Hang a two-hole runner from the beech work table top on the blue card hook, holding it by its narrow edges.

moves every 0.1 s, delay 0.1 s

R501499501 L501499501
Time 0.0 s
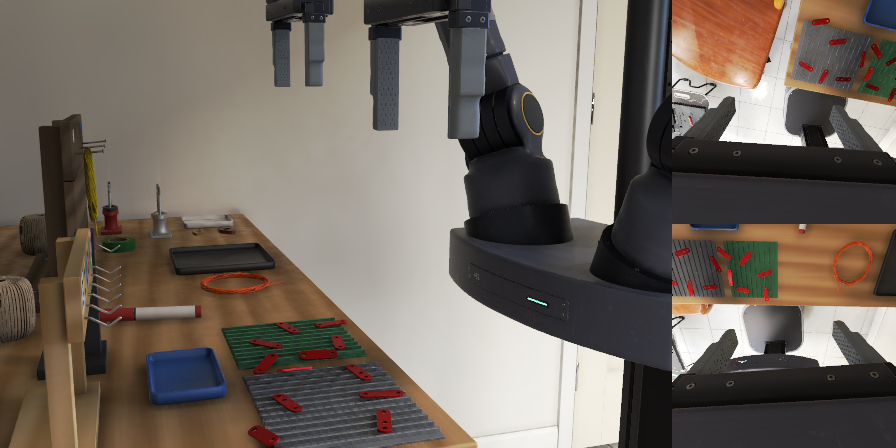C511 R486498488500600500462500592110e535433549 L514508391500600500462500592110e588437414

L499501505500501500500
L495504511500503500500
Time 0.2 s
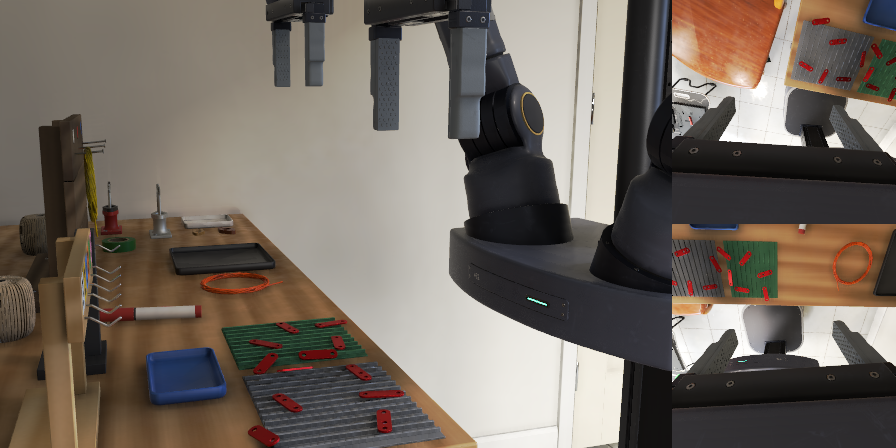C511 R486498488500600500462500592110e535433549 L514508391500600500462500592110e588437414

L489509522500507500500
L483515533500510500497
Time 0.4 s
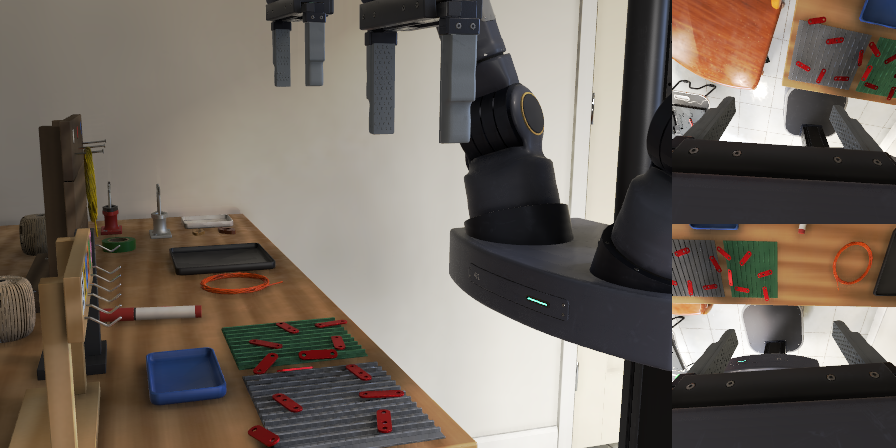C511 R486498488500600500462500592110e535433549 L513509394500600500465500593110e588437414

L479520542500513500500
L477522546500515500489
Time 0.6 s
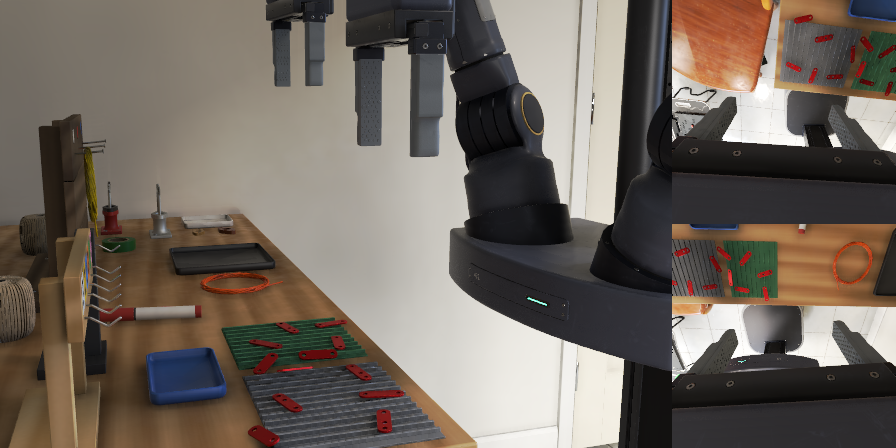C511 R486498488500600500462500592110e535433549 L509513401500600500472500596107e585438414

L476524546500515501500
L476525546500515501483
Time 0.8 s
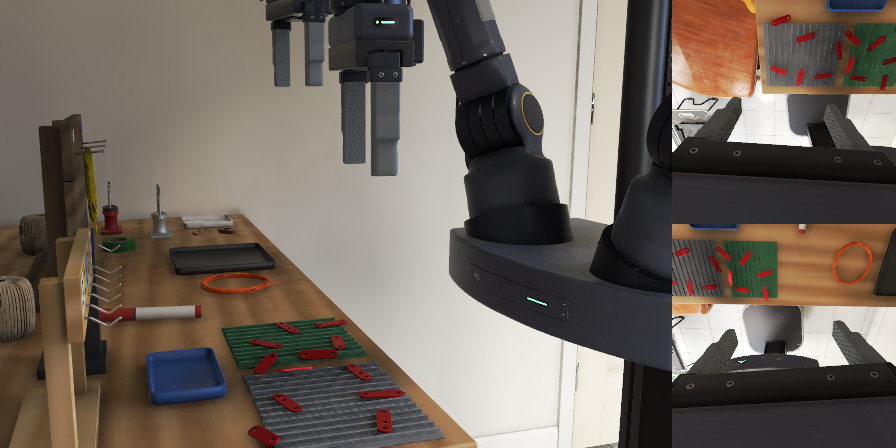C511 R486498488500600500462500592110e535433549 L504517410501600500483500599096e580439415

L477526546500516500500
L477526544500516500475
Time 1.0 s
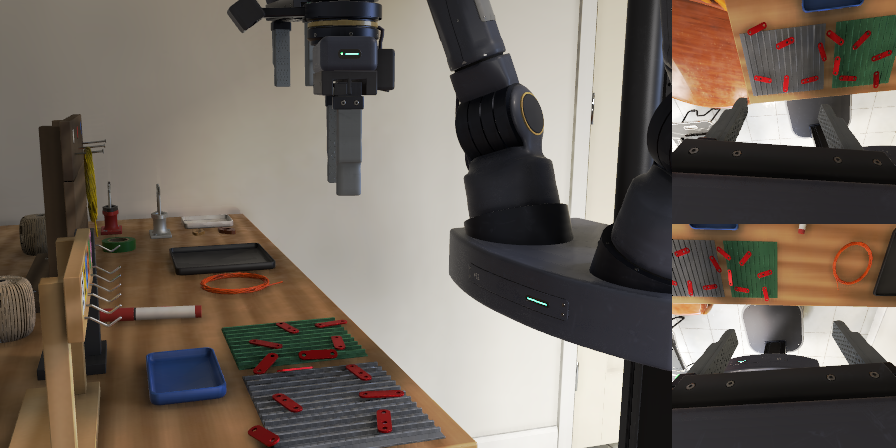C511 R486498488500600500462500592110e535433549 L498523420500600500494500600079e575440416

L477528544500516501500
L478528542500516501471
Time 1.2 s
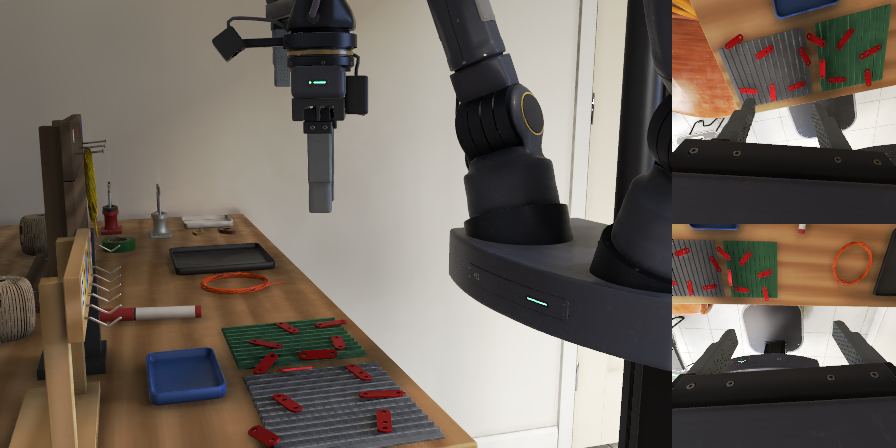C511 R486498488500600500462500592110e535433549 L493529429501600500505500600058e568442417

L479531543500516500500
L479533541501516500483
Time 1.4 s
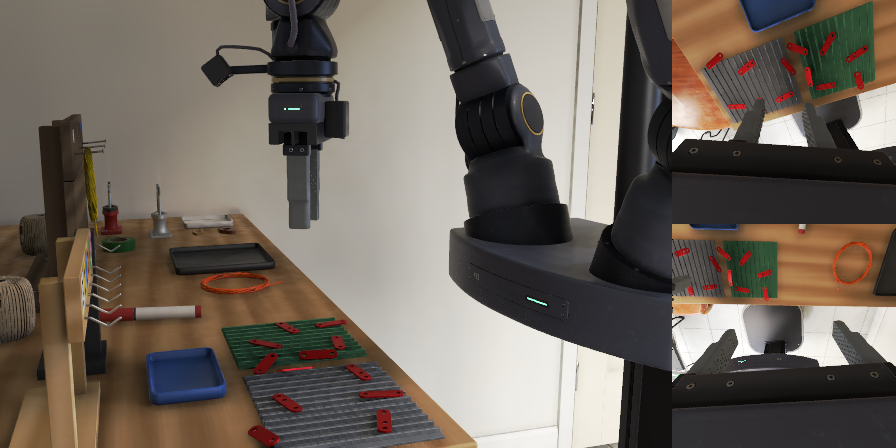C511 R486498488500600500462500592110e535433549 L489535438500600500517500599036e561445420

R501500500 L480537538501517501500
L482540534500516501500
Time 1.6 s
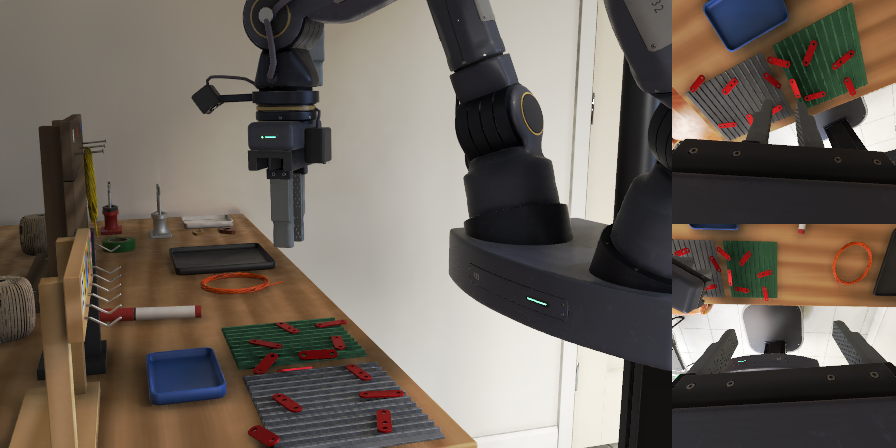C511 R486498488500600500462500592110e535433549 L484542446501600500528500596026e553449423

L486541528500514501500
L490539520500512501500
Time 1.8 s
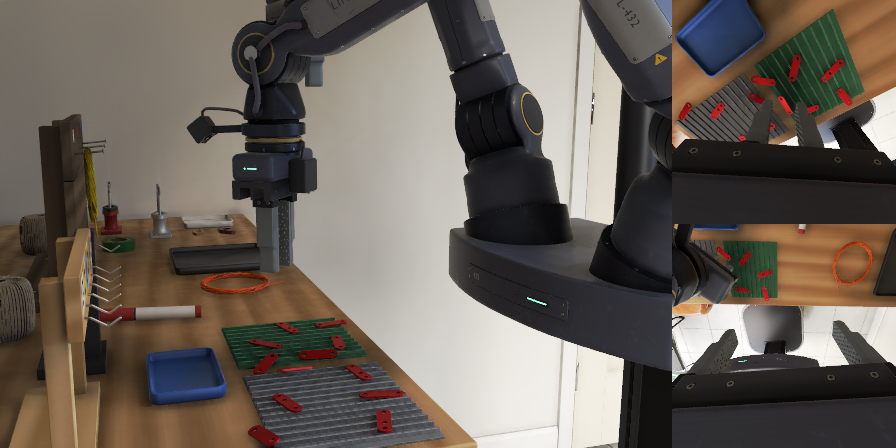C511 R486498488500600500462500592110e535433549 L480551453501600500539500592026e546454426

L495532512500508501500
L498523505500504500500
